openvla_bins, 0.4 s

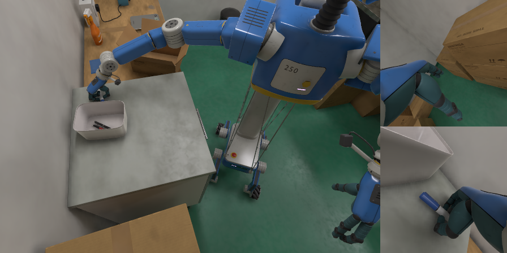R -458 -141 1038, -4 51 86, -89 38 -26, 7, tips 17 29 106, 18 59 108, 7 43 74. L 369 208 502, -4 51 86, 30 -81 50, 96, tips 15 12 123, 21 -106 124, 4 -106 125. Base. Camera 1731, 4 -51 -86

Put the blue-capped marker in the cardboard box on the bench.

128 128 128 128 128 128 6 128 132 127 128 127 127 128 128 125 128 128 128 128 128 128 255 128 128 128 128 128 128 128 128 128 128 128 128
